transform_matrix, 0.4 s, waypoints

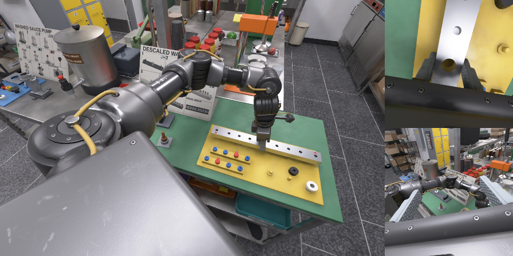R 327 12 580, 20 97 -10, 97 -19 14, 110. L 603 191 46, 13 -22 -97, -86 -51 1, 46. Base. Head 50 49. Camera 102 60 628, 42 50 -75, 76 -64 0
right matrix: -0.122 0.972 0.202 0.327 0.131 -0.186 0.974 0.012 0.984 0.145 -0.105 0.580; gripper: 0.110
left matrix: 0.492 -0.862 0.125 0.603 -0.833 -0.507 -0.222 0.191 0.255 0.005 -0.967 0.046; gripper: 0.046
base: 0.000 0.000 0.000
head: 0.870 0.852

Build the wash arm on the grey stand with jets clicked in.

right matrix: -0.123 0.972 0.202 0.325 0.131 -0.186 0.974 0.011 0.984 0.146 -0.104 0.581
left matrix: 0.496 -0.859 0.131 0.557 -0.829 -0.513 -0.222 0.335 0.258 0.002 -0.966 0.098; gripper: 0.036
